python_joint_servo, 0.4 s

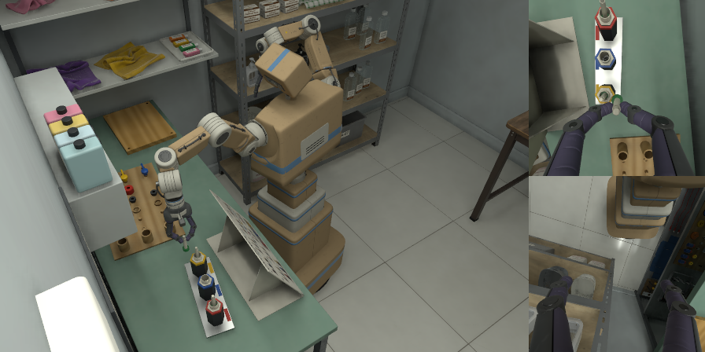R joints 144 18 -97 108 -84 48 90, 314 -146 238, 0 0 -100, 0 100 0, 126, tips 0 -74 146, 0 74 147. L joints 23 143 -90 67 -60 56 -79, -119 730 226, -17 7 -98, 38 93 0, 6, tips 0 11 145, 0 -11 146. Torso joints 348. Base. Camera -976 1237 1400, 50 -53 -68, -73 -68 -1
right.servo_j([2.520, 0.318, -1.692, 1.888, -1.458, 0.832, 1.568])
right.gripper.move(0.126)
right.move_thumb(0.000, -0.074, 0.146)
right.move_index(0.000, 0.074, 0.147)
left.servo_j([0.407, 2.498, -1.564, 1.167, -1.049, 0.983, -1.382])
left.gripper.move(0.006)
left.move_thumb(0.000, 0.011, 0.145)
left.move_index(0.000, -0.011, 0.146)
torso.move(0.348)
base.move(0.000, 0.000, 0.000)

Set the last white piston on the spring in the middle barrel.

left.servo_j([0.492, 2.322, -1.965, 0.802, -0.937, 1.199, -1.411])
left.gripper.move(0.000)
left.move_thumb(0.000, -0.004, 0.138)
left.move_index(0.000, 0.010, 0.136)
